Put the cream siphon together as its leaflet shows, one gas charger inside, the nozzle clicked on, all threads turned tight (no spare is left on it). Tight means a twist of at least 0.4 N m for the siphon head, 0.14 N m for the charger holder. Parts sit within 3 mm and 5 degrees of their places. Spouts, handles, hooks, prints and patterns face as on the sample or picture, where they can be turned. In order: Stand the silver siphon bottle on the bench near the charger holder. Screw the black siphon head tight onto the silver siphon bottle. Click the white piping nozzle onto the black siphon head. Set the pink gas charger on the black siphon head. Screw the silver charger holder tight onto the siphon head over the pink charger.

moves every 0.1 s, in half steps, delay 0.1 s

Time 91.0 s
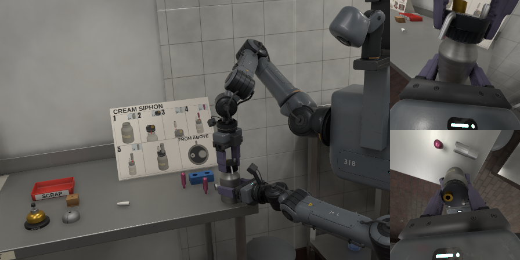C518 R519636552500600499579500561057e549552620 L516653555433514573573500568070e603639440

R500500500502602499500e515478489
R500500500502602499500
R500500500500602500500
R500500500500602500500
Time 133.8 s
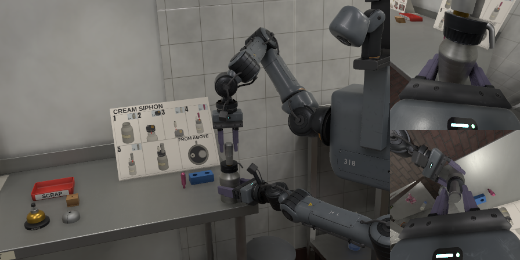C518 R519619549499600500400499491035e558542615 L516653555432514572573500568070e603638440

R500498500500442500465
R500500500500468500500
hold
hold
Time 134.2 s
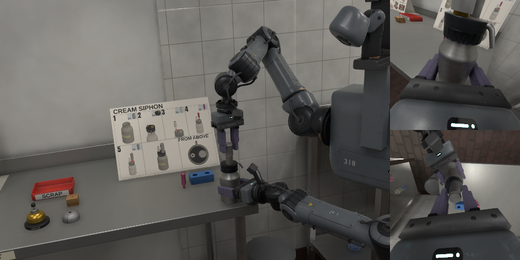C518 R519619548499600500411499455035e559541614 L516653555432514572573500568070e603638440

hold
hold
hold
hold
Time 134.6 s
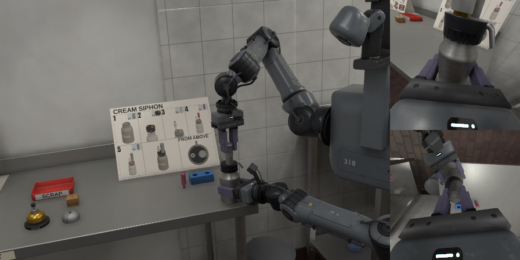C518 R519619549499600500410499455026e559541614 L516653555433514572573500568070e603638440

R498500501500526500500
R498500501500558500500
R500500500502582499500
R500500500502596499500
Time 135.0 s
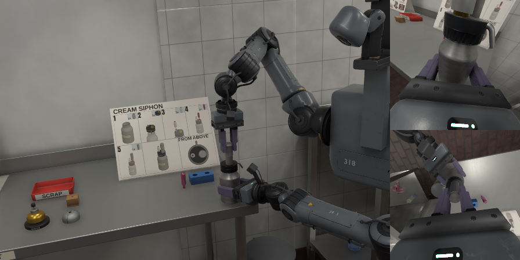C518 R519619549500600500401500484026e558542615 L516653555433514572573500568070e603638440

R500500500500602500500
R500500500500606500500
R500500500500606500500
R500500500500604500500e496504501
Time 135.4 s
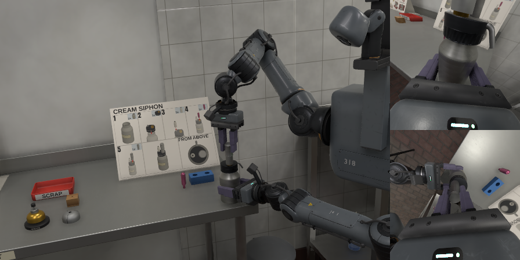C518 R519619549500600500419499559026e556543615 L516653555433514572573500568070e603638440

R500500500499606498500e509492496
R500500500499606498500
R502500499500604500500
R502500499500604500500
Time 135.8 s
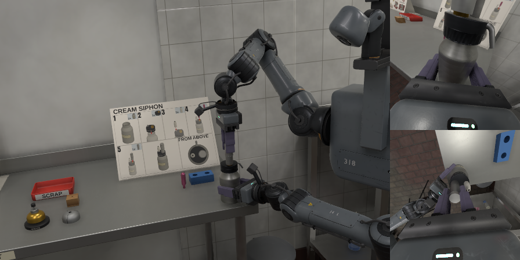C518 R519619549500600501487499599026e556543615 L516653555432514572573500568070e603638440

R500500500499606498500e498504501
R500500500499606498500e515490497
R502500499500606500500
R500500497500606500500
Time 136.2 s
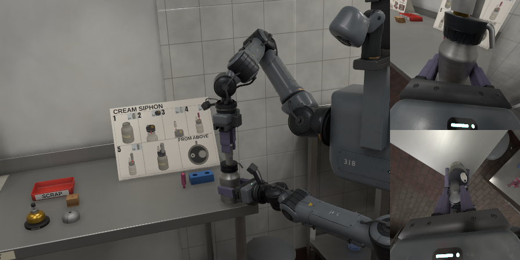C518 R519619549500600500563500577026e556543615 L516653555432514572573500568070e603638440

R499500498499606498500 L500500500499500498500
R500500500499606498500e498506504
R500500500498604501500e514492499
R500500500500604500500
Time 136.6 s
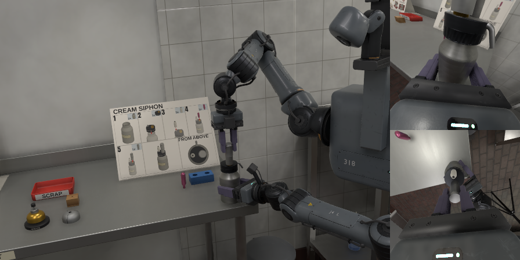C518 R519619549501600500600499507026e555544615 L516653555433514572573500568070e603639440

R499500498500606500500
R499500498500606500500e494508505
R499500498500606500500
R500500500500602500500e512494499
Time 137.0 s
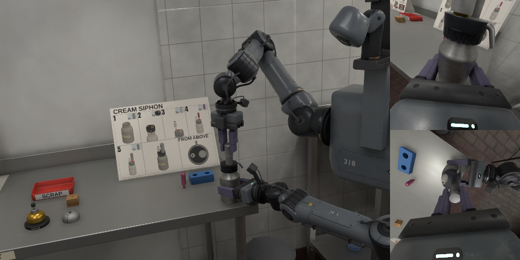C518 R519619549501600500574499433026e555544615 L516653555433514572573500568070e603638440

R500500500500584500500
R500500500500560500510e506496501
R500500500500530500500
R500500500500510500500
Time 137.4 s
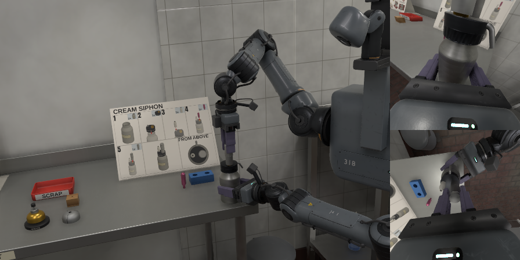C518 R519619549500600499527499404026e556544615 L516653555433514572573500568070e603638440

hold
R500500500500494500500
R500500500500472500500
R500500500500446500500
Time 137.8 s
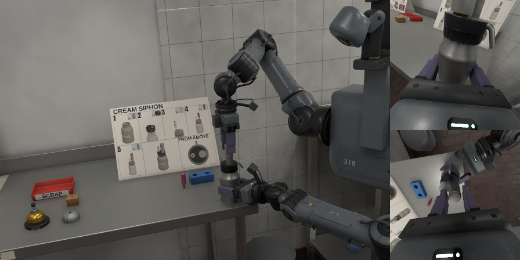C518 R519619548500600499529499404036e556543615 L516653555432514572573500568070e603638440

R500500500500420500500
R500500500498402501500
R500500500498396501500
R500500500501396502500e502498499
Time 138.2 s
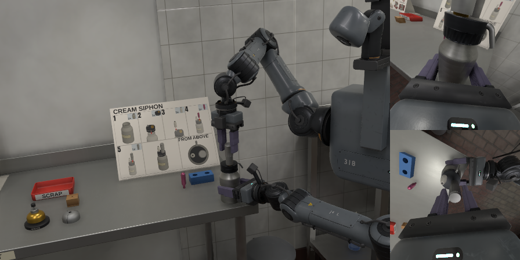C518 R519619549500600499581499441036e558542615 L516653555432514572573500568070e603638440

R500500500501396502500e493504500
R500500500500394500500
R500500500500394500500
R500500500500394500500
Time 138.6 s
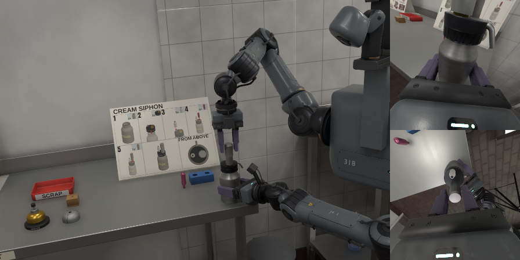C518 R519619548500600499598500518036e558542615 L516653555432514572573500568070e603638440

R500500500498394501500e494506505
R500500500498396501500e489510505
R498500501501396502500
R500500500501394502500
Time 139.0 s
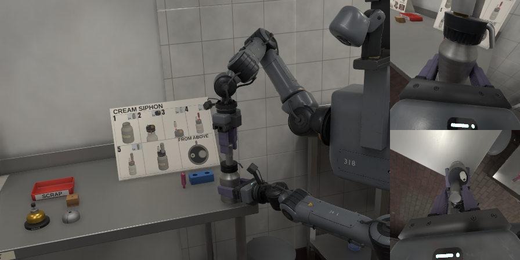C518 R519619549500600499555500584036e557543615 L516653555432514572573500568070e603638440

R500500500500394500500
R500500500500394500500e494508505
R500500500498396501500
R499500498498396501500
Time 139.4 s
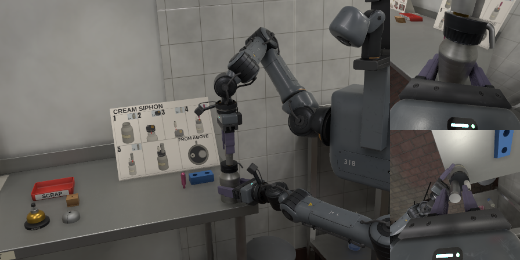C518 R519619548500600499476501597036e558542614 L516653555432514572573500568070e603639440

R500500500501394502500
R500500500500394500500e502496499
R500500500500394500500e485512506
R500500500500396500500
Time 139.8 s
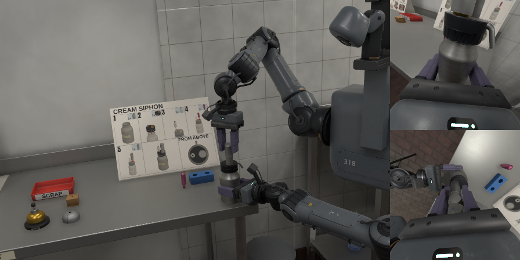C518 R519619549500600499413501550036e559541614 L516653555432514572573500568070e603639440

R500500500500396500500
R500500500500398500500
R500498500498416501500
R500500500498442501464
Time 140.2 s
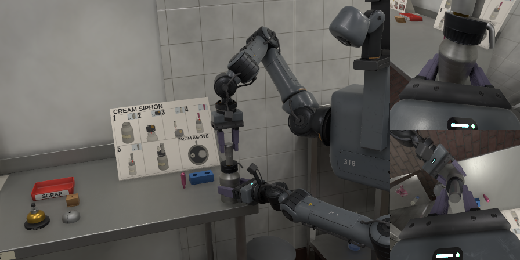C518 R519619548500600499403500474036e559541614 L516653555432514572573500568070e603639440

R500500500500470500500
R500500500500490500500
hold
hold
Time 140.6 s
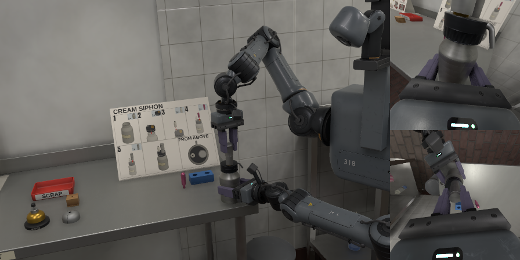C518 R519619549500600499411500455026e560541614 L516653555432514572573500568070e603639440

hold
hold
hold
R500500500500526500500
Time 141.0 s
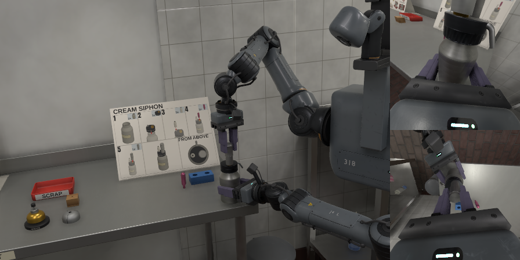C518 R519619548500600499410500455026e560541614 L516653555433514572573500568070e603638440

R500500500500558500500
R500500500502580499500
R500500500502596499500
R500500500500604500500
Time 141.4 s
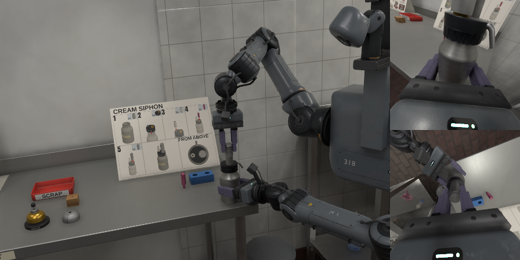C518 R519619548500600499400500502026e559542615 L516653555433514572573500568070e603639440

R500500500500606500500
R500500500500606500500
R500500500500606500500
R500500500500606500500
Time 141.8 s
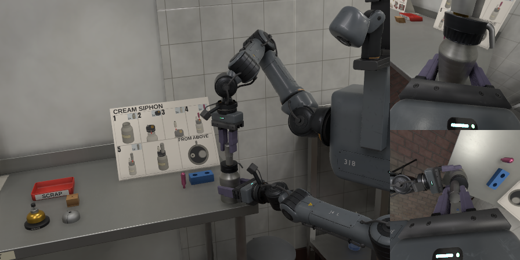C518 R519619549499600500433500574026e556544615 L516653555433514572573500568070e603639440

R500500500500604500500e509490496
R500500500499604498500
R500500500500606500500
R500500500500606500500
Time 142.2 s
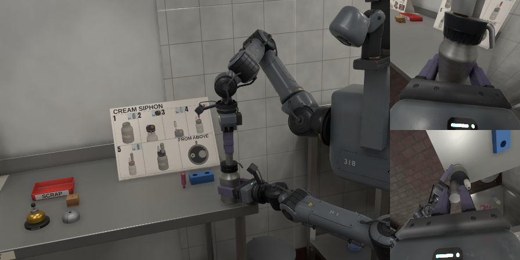C518 R519619549500600500507500600026e556544615 L516653555432514572573500568070e603638440

R500500500500606500500e494504502
R500500500500606500500e513488493
R500500500500604500500e514488495
R500500500500606500500
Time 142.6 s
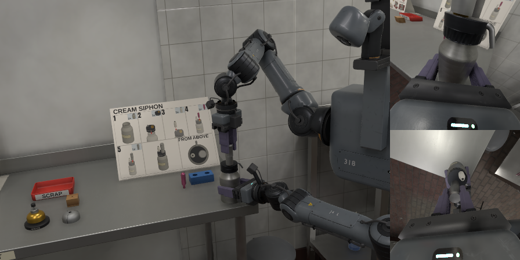C518 R519619549500600500578500563026e555543615 L516653555433514572573500568070e603638440

R500500500500606500500
R499500498500604500500
R499500498500606500500e510492497
R500500500500606500500e516488496
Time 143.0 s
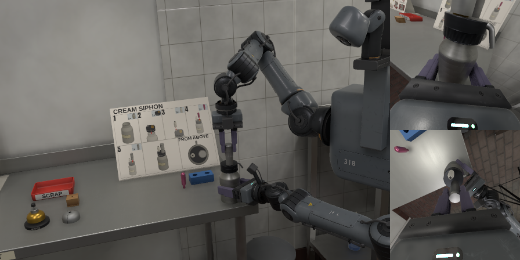C518 R519619549501600501599500487026e554545615 L516653555433514572573500568070e603638440

R500500500500606500500
R499500498500606500500
R499500498500602500500
R500500500500582500500
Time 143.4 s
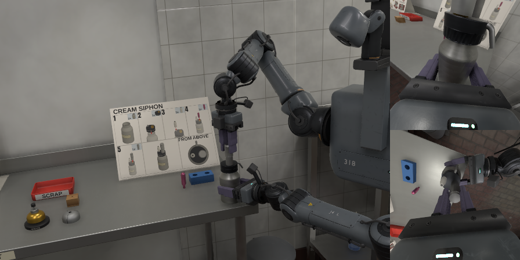C518 R519619549501600500559500419026e555544615 L516653555433514572573499568070e603638440

R500500500498558501510
R500500500498532501509
R499500498500510500500
hold
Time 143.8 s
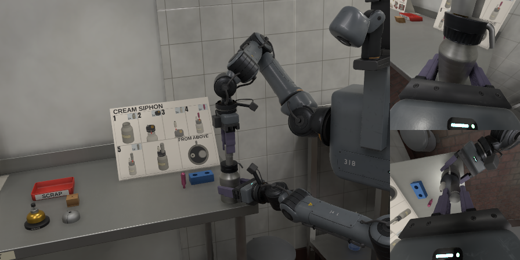C518 R519619549501600500525500403026e553546616 L516653555433514572573500568070e603638440

hold
hold
hold
hold
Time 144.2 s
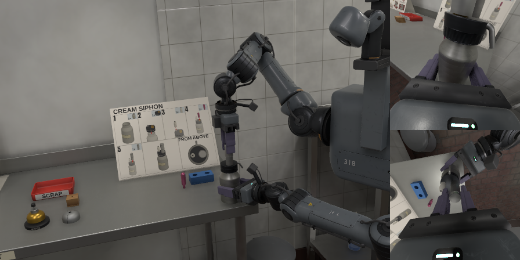C518 R519619548501600500525500403034e553546616 L516653555432514572573500568070e603638440

R500500500500496500500
R501500502500474500500e509494499
R500500500500446500500
R500500500500420500500
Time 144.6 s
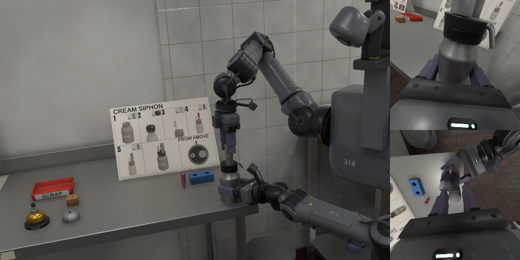C518 R519619549501600500539500408035e554545616 L516653555432514572573500568070e603639440

R500500500498404501500
R500500500498396501500
R500500500500394500500
R500500500500394500500e515486494
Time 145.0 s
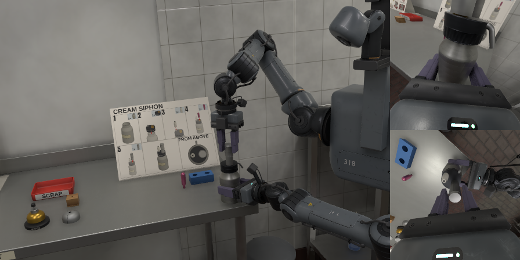C518 R519619548501600499591499459035e556544615 L516653555432514572573500568070e603639440

R500500500500394500500
R500500500498396501500
R500500500498396501500e494506505
R500500500500394500500
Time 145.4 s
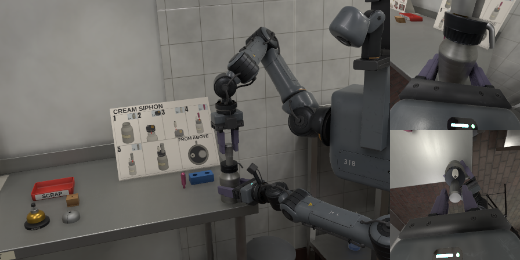C518 R519619548501600499593500537035e558541614 L516653555432514572573500568070e603639440

R500500500500394500500
R498500501498396501500
R500500500498394501500
R500500500500394500500e489510505
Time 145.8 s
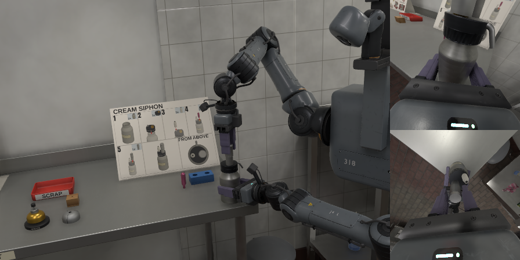C518 R519619548501600499536500593035e558541614 L516653555432514572573500568070e603638440

R500500500500396500500
R500500500498394501500
R500500500498394501500
R500500500500394500500e502498499
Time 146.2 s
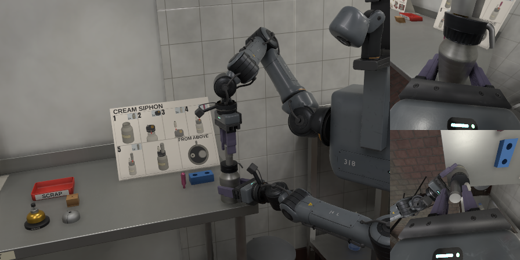C518 R519619548501600499457501590035e558542614 L516653555433514572573500568070e603638440

R498500501500396500500e485510506
R500500500498396501500
R500500500498394501500
R500500500500394500500
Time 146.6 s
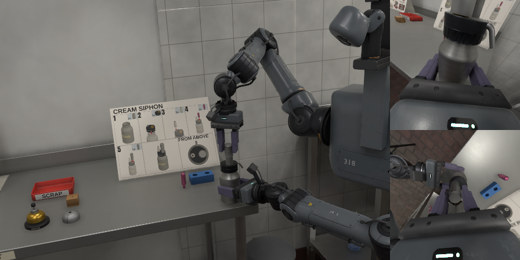C518 R519619548500600499405501531035e557542615 L516653555433514572573500568070e603638440

R500498500500398500500
R500500500500418500500e491510504
R500500500500442500465e480518510
R500500500500468500500
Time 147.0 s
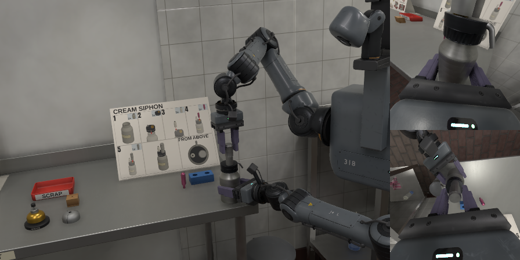C518 R519619548501600500407501464035e558542614 L516653555432514572573500568070e603639440

hold
hold
hold
hold
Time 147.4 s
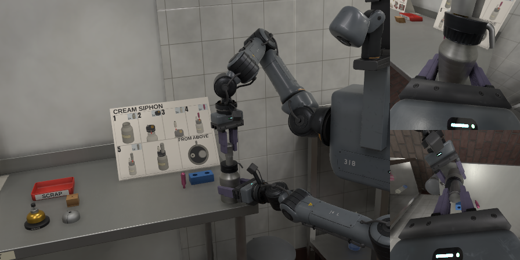C518 R519619549501600500411501455026e557543615 L516653555432514572573500568070e603638440

hold
hold
R500500500500528500500
R500500500500558500500
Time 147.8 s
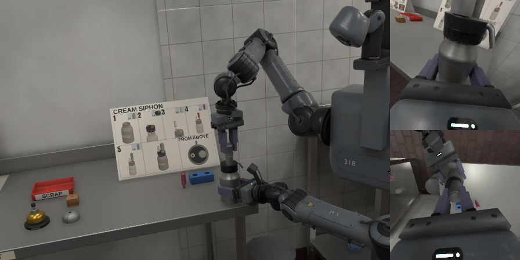C518 R519619549501600500409501458026e557543615 L516653555433514572573500568070e603638440

R500500500500582500500
R500500500500598500500
R500500500500606500500e495504504
R500500500500608500500e510490497
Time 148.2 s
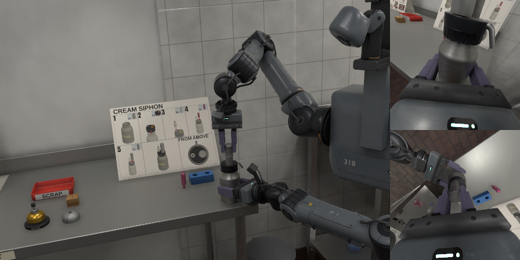C518 R519619549500600499403501523026e555545616 L516653555433514572573500568070e603638440

R500500500500608500500
R500500500500606500500
R500500500500606500500
R500500500500608500500
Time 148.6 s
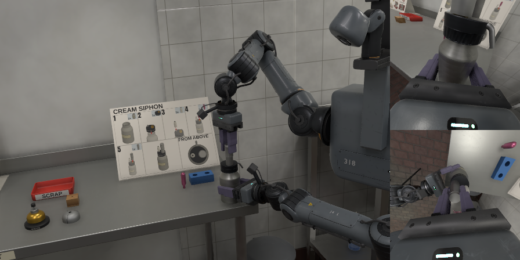C518 R519619549500600499451501587026e555544616 L516653555432514572573500568070e603638440

R500500500500608500500e513490493
R500500500500606500500
R500500500500608500500e502498499
R500500500500608500500
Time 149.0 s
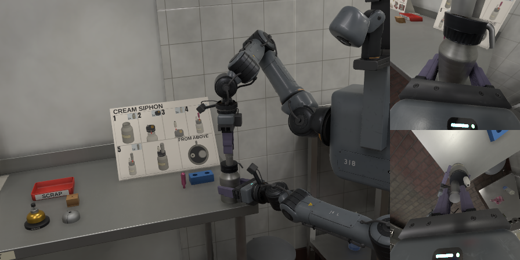C518 R519619549499600500531500595026e556544616 L516653555432514572573500568070e603638440

R500500500500606500500
R500500500500606500500e508492494
R500500500500608500500e513488493
R500500500500608500500
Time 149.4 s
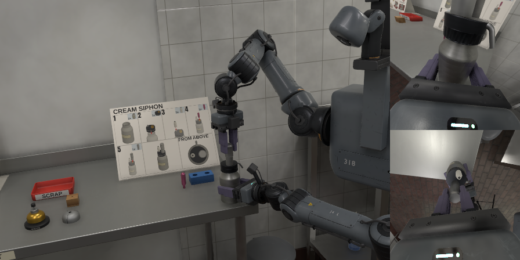C518 R519619549500600500591500541026e555544615 L516653555433514572573500568070e603638440

R500500500500608500500
R500500500500608500500
R500500500500606500500e505494496
R500500500500606500500e515486494
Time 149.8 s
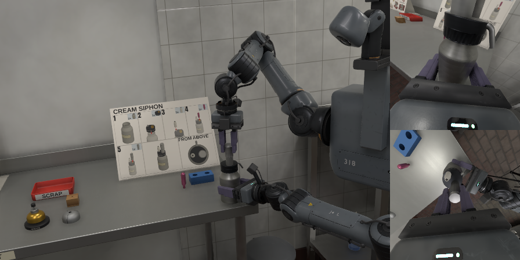C518 R519619549500600501592500461026e554545616 L516653555433514572573500568070e603638440

R500500500500608500500
R500500500500604500500
R500500500500576500500
R500500500500546500500
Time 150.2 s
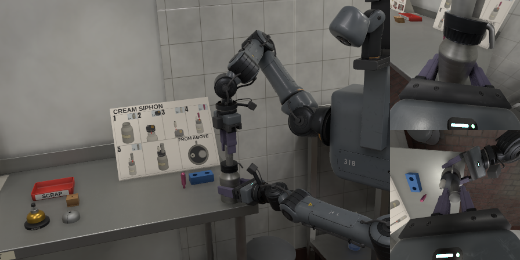C518 R519619548500600500539500408027e555544615 L516653555433514573574500568070e603638440

R500500500500522500500
R500500500500508500500
hold
hold
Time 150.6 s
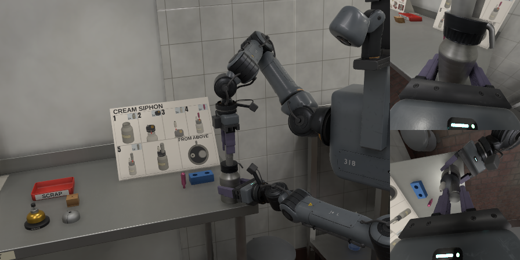C518 R519619548500600500526500403026e554545616 L516653555433514573574500568070e603638440

hold
R500500500500502500510
hold
hold
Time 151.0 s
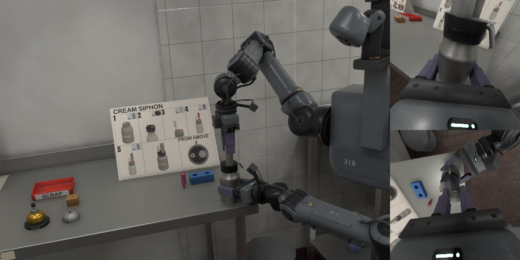C518 R519619548500600500526500403026e554545616 L516653555433514573574500568070e603638440

hold
hold
hold
R500500500500484500500
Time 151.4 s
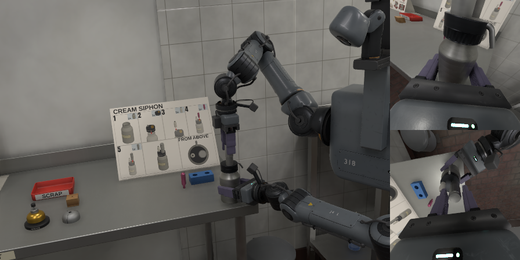C518 R519619549500600500525500403036e554545616 L516653555432514572573500568070e603638440

R500500500500458500500e510492497
R500500500500430500500
R500500500500408500500
R500500500499394498500
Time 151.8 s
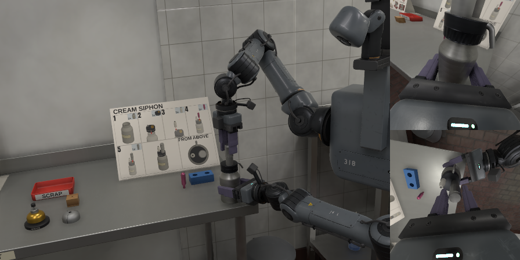C518 R519619548500600500561500421036e555544615 L516653555432514572573500568070e603638440

R500498500500390500500
R500498500500392500500
R500500500500390500500
R498500501500390500500e494506505
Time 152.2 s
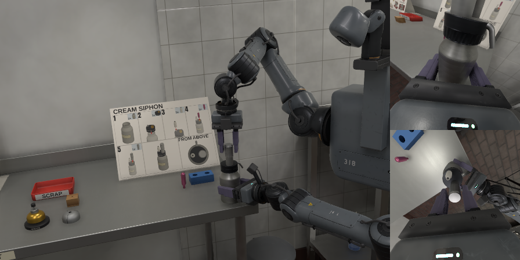C518 R519619548501600500600499492036e557542614 L516653555432514572573500568070e603638440

R498500501500390500500
R500500500500390500500
R500500500499392498500
R500500500499392498500e501500502
